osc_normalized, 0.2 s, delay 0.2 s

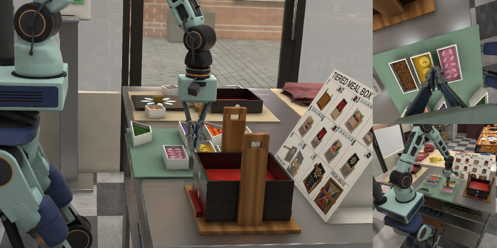R 448 -176 65, 0 0 -100, -100 -1 0, 2. Base. Camera 201 -1730 578, 14 95 -28, 99 -13 5

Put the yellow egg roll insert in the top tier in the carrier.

[0.198, -0.172, 0.164, 0.000, 0.000, 0.000, 1.00, 0.000, 0.000, 0.000]
